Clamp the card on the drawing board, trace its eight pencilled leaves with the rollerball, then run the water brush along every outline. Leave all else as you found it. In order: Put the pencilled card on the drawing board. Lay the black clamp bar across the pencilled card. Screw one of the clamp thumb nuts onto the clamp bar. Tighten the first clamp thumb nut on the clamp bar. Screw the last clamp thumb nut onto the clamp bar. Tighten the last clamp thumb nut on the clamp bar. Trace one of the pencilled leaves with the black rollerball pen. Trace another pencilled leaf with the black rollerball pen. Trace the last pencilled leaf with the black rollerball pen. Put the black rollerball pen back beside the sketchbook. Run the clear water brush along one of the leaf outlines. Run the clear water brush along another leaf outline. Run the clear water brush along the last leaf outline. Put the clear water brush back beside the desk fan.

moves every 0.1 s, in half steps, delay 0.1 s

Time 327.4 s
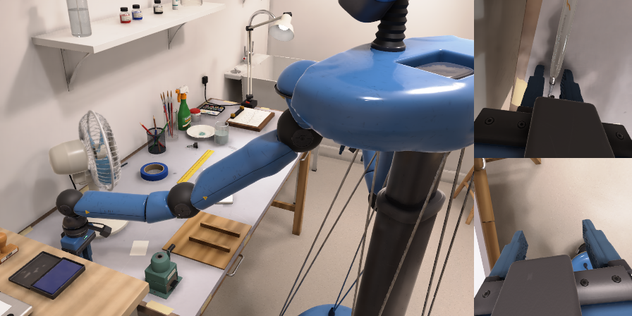C529 R624702627498590543594516471080e629693535 L392724481500600500527500596026e471659478

hold
hold
hold
hold
hold
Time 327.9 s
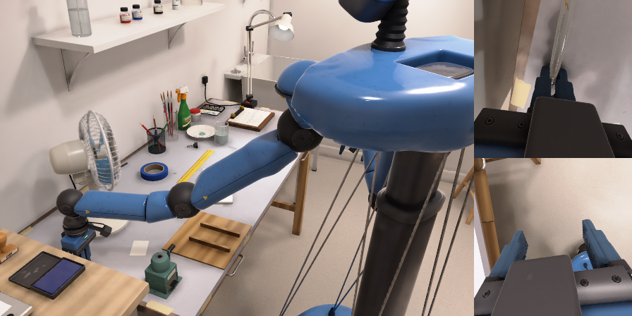C529 R624702627498590543594516471080e629693535 L392724482500600500527500596010e471659478

hold
hold
hold
hold
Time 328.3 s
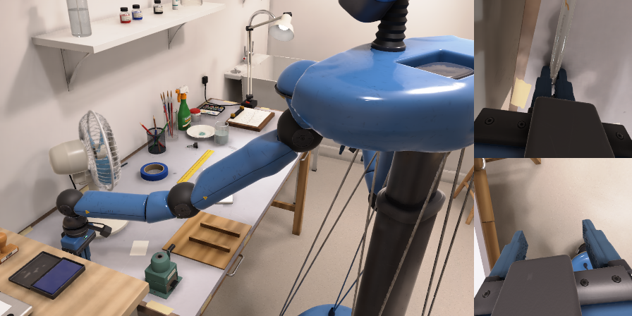C529 R624702627498590543594516471080e629693535 L392724482500600500527500596010e471659478

L500494498
L502486498502498502500
L510470498506500504500
L520456499510500506500
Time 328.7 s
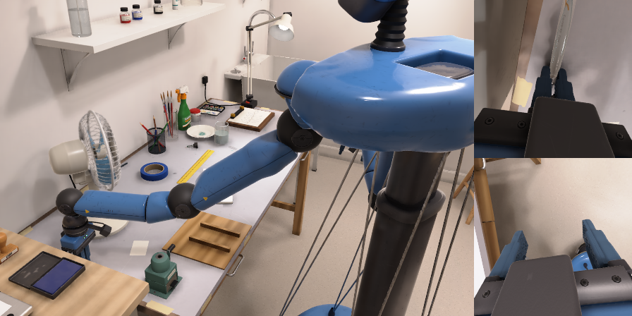C529 R624702627498590543594516471080e629693535 L392723481500600500526500597010e472660478

L534446499514500512500
L548442501520500515500
L562444502527500517500
L570446504529500519500
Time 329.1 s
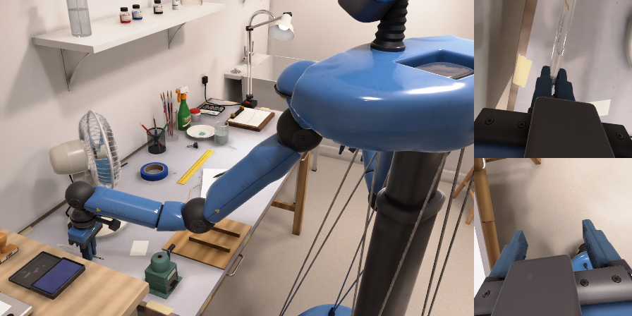C529 R624702627498590543594516471080e629693535 L399712481491599511526492596010e483671475

L576450508529500519500
L580454514527502519500
L583458522527502519500
L581462530527500519500
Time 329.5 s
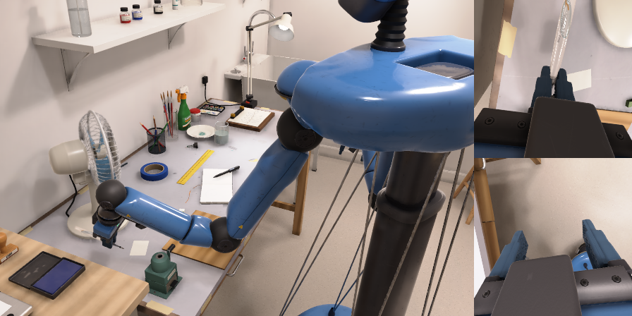C529 R624702627498590543594516471080e629693535 L416701483476592531529477593010e501683471

L581466540525500517500
L579468548524500515500
L576474558522500513500
L570480564518502513500
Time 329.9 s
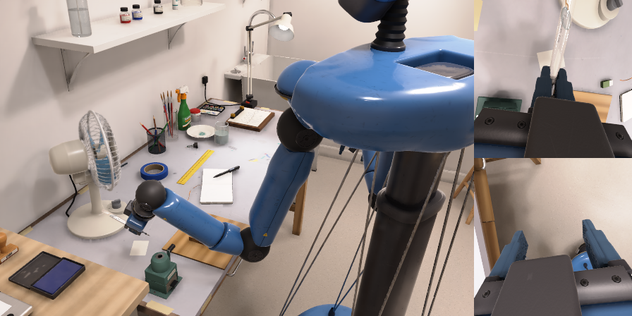C529 R624702627498590543594516471080e629693535 L434693491464581547533464587010e520691472

L562484562514502512500
L550488557512500508500
L533492541508500504500
L521496523506500504500
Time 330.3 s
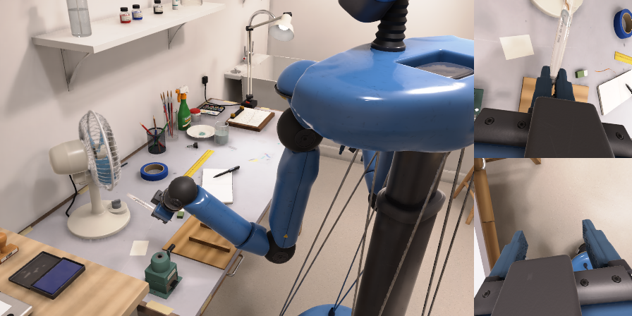C529 R624702627498590543594516471080e629693535 L447689504457572555537458583010e537693474

L508500510
L502500502
L500500500
hold
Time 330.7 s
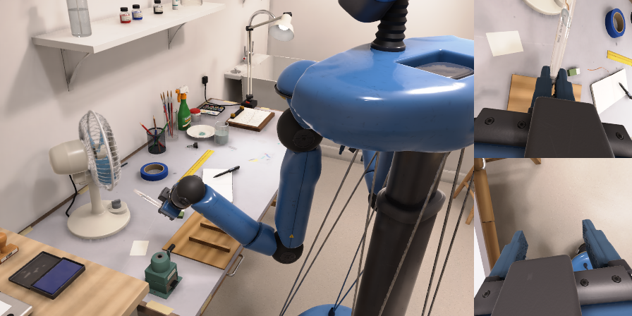C529 R624702627498590543594516471080e629693535 L450689508456569557537456582010e541693474

hold
hold
L500500500
L500500502
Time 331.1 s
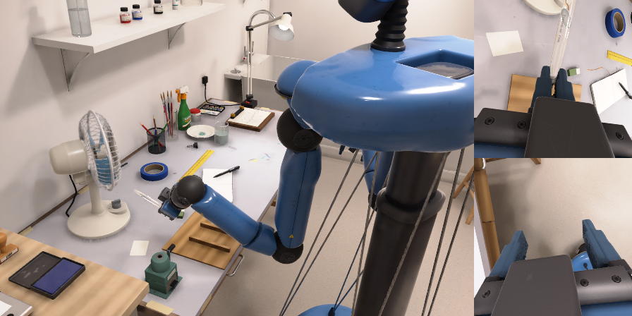C529 R624702627498590543594516471080e629693535 L450689508456569557537456582010e541693474

hold
hold
hold
B501498500
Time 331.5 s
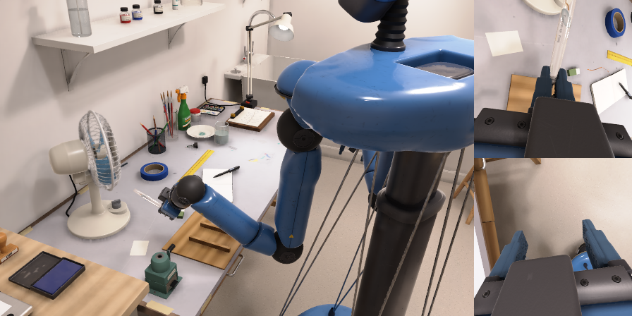C529 R624702627498590543594516471080e629693535 L450689508456569557537456582010e541693474

B503494501
B505489501
B508483502
B512476502
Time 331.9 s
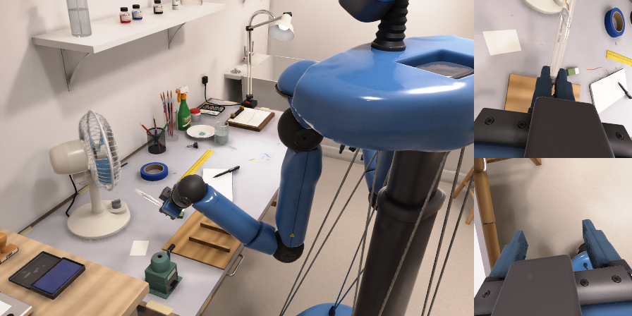C529 R625701629498590544594516471080e630693538 L451689510456569557537456582010e543693477

B514470503
B516465503
B519461504
B522457505
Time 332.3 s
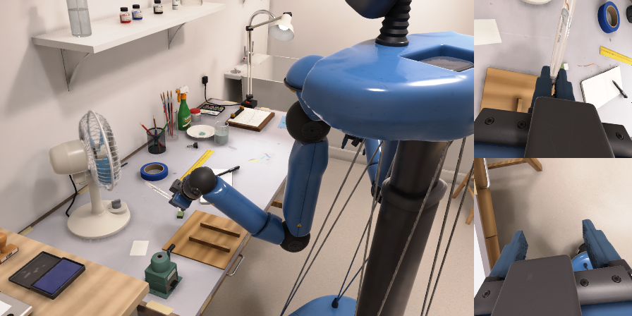C529 R630702642497590543595516472080e636693551 L457689521456569557536456582010e549693489

B523453505
B525448505
B527445506
B528442507
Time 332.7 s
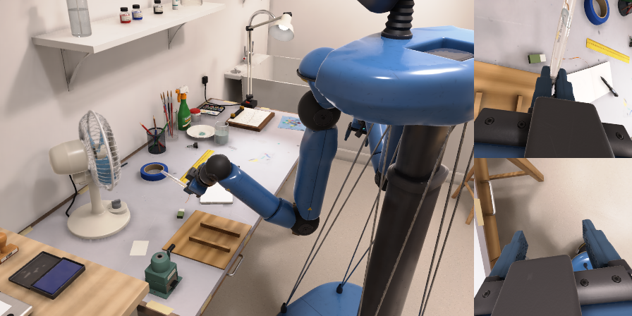C529 R638702663497590543595516473080e645693572 L467689540455569556535456583010e559693509

B529440506
B530438506
B531437507
B531436507
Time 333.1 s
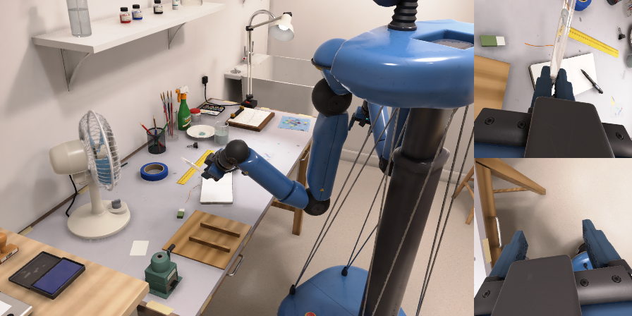C529 R648702691496590543595516475080e657693599 L480689564454569555534456583010e572693535

L500500500 B531436507
B531436507
B530437507
B529439506
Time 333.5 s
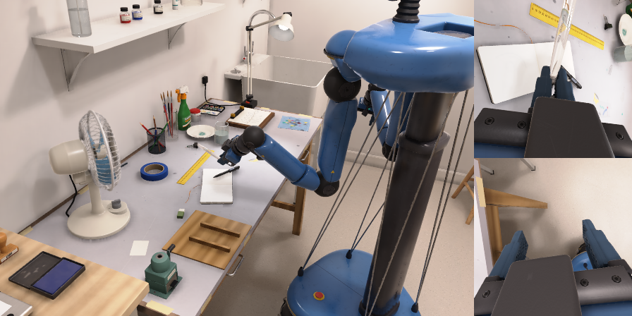C529 R658702720495590543596516477080e669693629 L492689590452569554532456584010e586693562

B529441506
B528443506
B526446506
B524450505
